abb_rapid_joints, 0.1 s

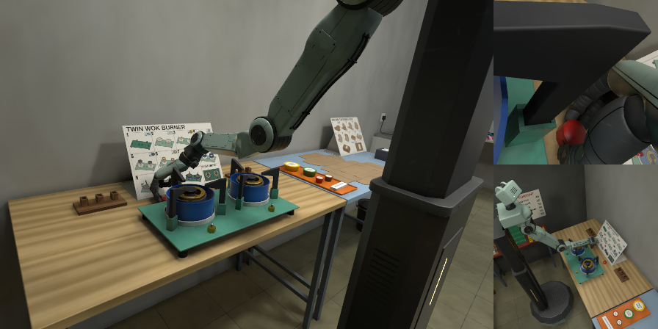R joints -2 25 54 33 -57 -61, 677 129 20, 0 0 -100, 63 77 0, 29, tips 20 32 149, 31 80 150, 8 81 150, -13 48 78. Torso joints 769. Base. Camera -247 589 503, 70 -65 -30, -66 -75 10
MoveAbsJ [-2.3,25.2,53.6,32.5,-57.0,-61.1], vmax, fine, tool0;
g_MoveTo 28.9;
Set_thumb [19.9,32.3,148.5];
Set_index [30.8,80.0,149.8];
Set_middle [8.4,80.6,149.6];
Set_ring [-13.4,48.2,77.7];
Set_torso [768.7];
Set_base [0.0,0.0,0.0];

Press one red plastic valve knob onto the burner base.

g_MoveTo 13.9;
Set_thumb [20.9,46.3,144.5];
Set_index [29.8,73.0,147.8];
Set_middle [7.4,72.6,146.6];
Set_ring [-13.4,48.2,73.7];
